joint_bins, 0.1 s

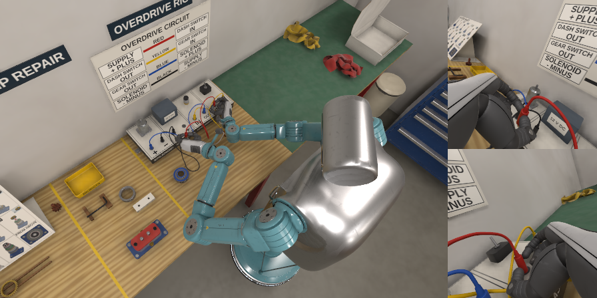R joints 49 -1 -63 51 -44 -72 168, 677 -95 54, 92 16 -37, 23 -96 15, 11, tips 17 28 106, 18 65 108, 6 43 74. L joints 41 30 -57 113 -22 -86 142, 577 157 156, 82 -35 -46, -42 -91 -6, 2, tips 17 -34 106, 18 -58 108, 7 -45 63. Torso joints 339. Base. Camera 75 499 1141, 30 -37 -88, -68 -73 8

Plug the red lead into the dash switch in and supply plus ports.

127 130 128 133 128 126 126 30 128 128 128 128 128 128 128 128 128 128 127 128 128 128 128 128 0 128 128 128 128 128 128 128 128 128 128 128 128 128
